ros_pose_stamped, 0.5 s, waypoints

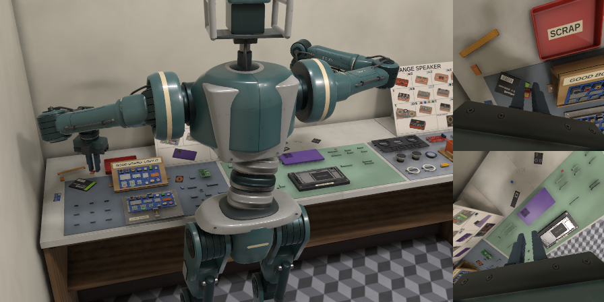R 401 -329 241, 1 1 -100, -49 -87 -1, 15. L 447 422 56, 1 -1 -100, -45 -89 0, 15. Base. Camera -1133 382 953, 84 -24 -48, -27 -96 1
right_pose: {position: {x: 0.4010, y: -0.3285, z: 0.2412}, orientation: {x: -0.967, y: 0.256, z: -0.003, w: 0.004}}
right_gripper: {position: 0.0148}
left_pose: {position: {x: 0.4473, y: 0.4216, z: 0.0557}, orientation: {x: 0.972, y: -0.233, z: 0.007, w: 0.002}}
left_gripper: {position: 0.0145}
base: {forward: 0.0000, left: 0.0000, turn_left: 0.000}

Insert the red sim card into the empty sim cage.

right_pose: {position: {x: 0.4014, y: -0.3284, z: 0.2409}, orientation: {x: -0.967, y: 0.256, z: -0.003, w: 0.004}}
left_pose: {position: {x: 0.3785, y: 0.4237, z: 0.0685}, orientation: {x: 0.863, y: -0.505, z: 0.008, w: 0.007}}
left_gripper: {position: 0.0130}
base: {forward: -0.0002, left: -0.0001, turn_left: 0.000}
